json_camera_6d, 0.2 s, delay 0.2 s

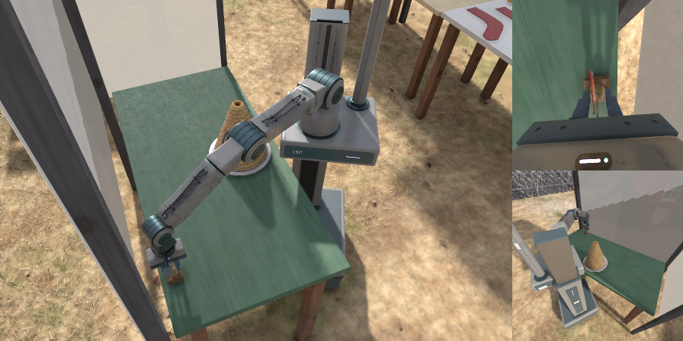R -268 313 1271, 2 66 75, -92 30 -25, 28. Base. Camera 1207, 0 -66 -75
{"arm": {"position": [-0.268, 0.313, 1.271], "rotation": [0.386, 0.686, -0.617, -0.922, 0.298, -0.245], "gripper": 0.028}, "base": [0.000, 0.000, 0.000]}

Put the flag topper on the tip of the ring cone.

{"arm": {"position": [-0.268, 0.313, 1.270], "rotation": [0.386, 0.686, -0.617, -0.922, 0.298, -0.246], "gripper": 0.023}, "base": [0.000, 0.000, 0.000]}
